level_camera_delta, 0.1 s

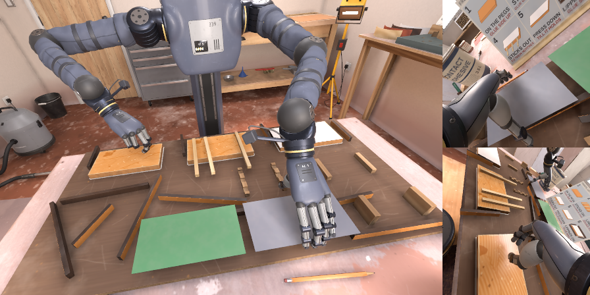R -295 401 524, 0 100 0, 89 0 -46, 24, tips 15 27 124, 24 67 125, 7 66 126, -10 41 66, -21 39 60. L 139 418 265, -1 100 1, -13 -1 99, 96, tips 15 29 113, 21 -122 113, 4 -123 115, -13 -124 111, -29 -119 90. Base. Camera 482, -4 63 78, 100 6 0

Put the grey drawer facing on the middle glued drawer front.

R501500501500500500499t500500500i500499500r500500500l500500500 L502508495499499499500t500500499i500500500m500500500r500500500l500499501 B500500500
